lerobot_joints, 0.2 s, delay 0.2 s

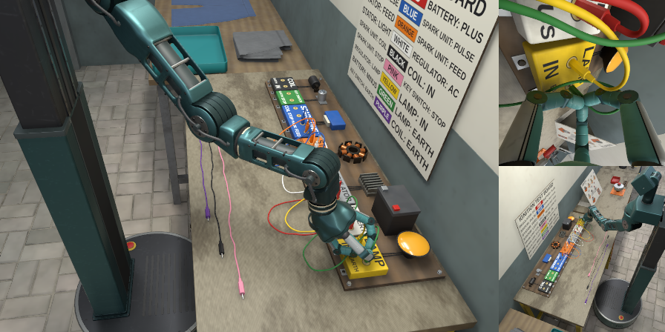R joints 42 42 52 2 -82 -14, 583 -415 69, 69 -38 -61, 54 -28 79, 1, tips 0 -5 133, 9 5 137, -9 5 138. Torso joints 698. Base. Camera 232 -894 755, 13 75 -65, 99 -14 3
{"j1.pos": 42.3, "j2.pos": 41.8, "j3.pos": 52.5, "j4.pos": 2.2, "j5.pos": -82.3, "j6.pos": -14.3, "grip.pos": 1, "thumb_x.pos": 0.0, "thumb_y.pos": -5.2, "thumb_z.pos": 133.2, "index_x.pos": 9.2, "index_y.pos": 5.3, "index_z.pos": 137.5, "middle_x.pos": -8.9, "middle_y.pos": 5.1, "middle_z.pos": 137.7, "t1.pos": 697.6, "forward.pos": 0.0, "left.pos": 0.0, "turn_left.pos": 0.0}

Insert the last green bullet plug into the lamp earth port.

{"j1.pos": 42.3, "j2.pos": 43.2, "j3.pos": 47.0, "j4.pos": 2.1, "j5.pos": -80.1, "j6.pos": -14.3, "grip.pos": 0, "thumb_x.pos": 0.0, "thumb_y.pos": 2.6, "thumb_z.pos": 128.0, "index_x.pos": -8.8, "index_y.pos": -4.7, "index_z.pos": 121.1, "middle_x.pos": 10.0, "middle_y.pos": -5.8, "middle_z.pos": 120.5, "t1.pos": 697.2, "forward.pos": 0.0, "left.pos": 0.0, "turn_left.pos": 0.0}
